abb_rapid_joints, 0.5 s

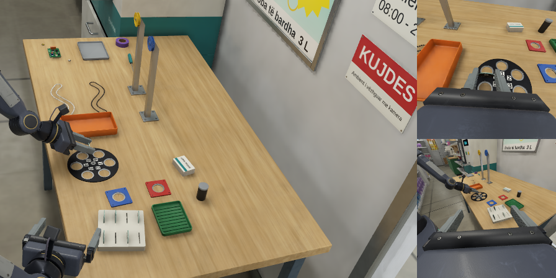R joints 40 -8 -3 127 61 76 50, 354 -237 245, 57 78 -27, 81 -58 2, 110. L joints 33 38 27 120 8 -34 133, 568 237 42, 84 -9 -53, -11 -99 0, 37. Torso joints 495. Camera 126 -936 1109, 48 62 -61, 85 -49 18
T_ROB_R: MoveAbsJ [39.7,-7.9,-2.9,126.7,61.0,75.9,49.7], vmax, fine, tool0;
T_ROB_R: g_MoveTo 110.0;
T_ROB_L: MoveAbsJ [32.6,37.8,26.6,120.3,8.4,-33.5,133.3], vmax, fine, tool0;
T_ROB_L: g_MoveTo 36.8;
Set_torso [495.3];

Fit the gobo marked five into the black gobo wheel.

T_ROB_L: MoveAbsJ [33.0,38.8,26.6,120.6,7.5,-34.7,133.3], vmax, fine, tool0;
T_ROB_L: g_MoveTo 35.4;
